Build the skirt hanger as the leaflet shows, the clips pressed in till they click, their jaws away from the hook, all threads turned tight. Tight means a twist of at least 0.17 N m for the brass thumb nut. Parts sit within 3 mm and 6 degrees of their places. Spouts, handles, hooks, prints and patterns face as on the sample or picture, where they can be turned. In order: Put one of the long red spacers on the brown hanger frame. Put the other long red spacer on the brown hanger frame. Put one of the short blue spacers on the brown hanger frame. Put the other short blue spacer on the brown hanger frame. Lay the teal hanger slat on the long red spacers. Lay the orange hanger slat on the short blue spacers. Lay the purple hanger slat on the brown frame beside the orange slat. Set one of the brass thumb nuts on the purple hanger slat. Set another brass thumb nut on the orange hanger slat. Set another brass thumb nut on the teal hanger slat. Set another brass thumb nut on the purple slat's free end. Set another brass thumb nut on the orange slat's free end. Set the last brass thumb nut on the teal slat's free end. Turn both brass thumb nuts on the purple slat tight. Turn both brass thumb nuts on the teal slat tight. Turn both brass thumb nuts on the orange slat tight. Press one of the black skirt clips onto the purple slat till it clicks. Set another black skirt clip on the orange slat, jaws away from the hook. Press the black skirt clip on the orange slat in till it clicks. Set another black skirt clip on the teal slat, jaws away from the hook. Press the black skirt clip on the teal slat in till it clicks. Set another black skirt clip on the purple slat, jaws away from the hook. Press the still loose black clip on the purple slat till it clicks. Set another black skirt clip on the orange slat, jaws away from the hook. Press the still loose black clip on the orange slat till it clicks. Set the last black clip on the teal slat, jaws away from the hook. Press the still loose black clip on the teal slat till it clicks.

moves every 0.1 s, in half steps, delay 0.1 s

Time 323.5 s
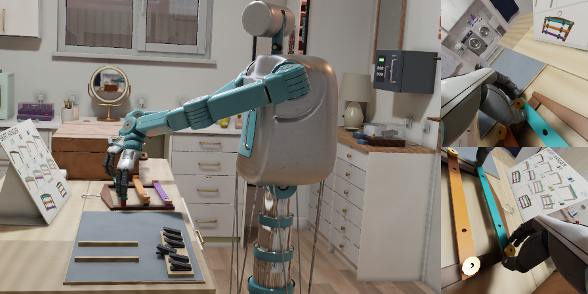C509 R408617815500600500438500422031t515523624i524569625m507569625e485563867 L427616738500600501502499600030t515476624i524431625m506430625e487547727

Rt500501500i500499500m500499500 Lt501497500i500501500m500501500
Rt500502499i500499500m500499500 Lt501493497i499503499m500501498
Rt501509498i499494499m499495499 Lt502487495i499504498m500505497
Rt501516496i499491498m499492498 Lt501491497i499503499m500503498
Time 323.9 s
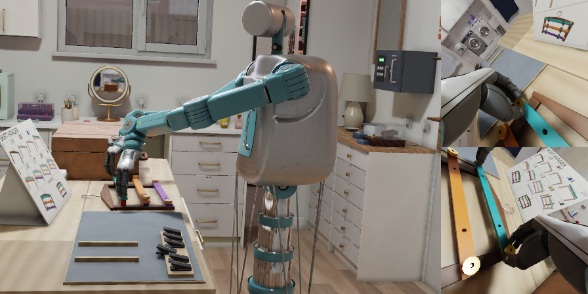C509 R408617815500600500438500422021t515528624i524564626m507564625e485563867 L427616738500600501502499600018t515470624i524436625m506436624e487547727

Rt501519494i499490497m499491496 Lt501493498
R500500500500512500500 L499500498500512500500t501492498i499503499
R500500500500530500500 L500500500500532500500e493500447
R500500500500556500500i498491497m500492497e522522502 L500500500500556500500t501490498i500505499m500505499
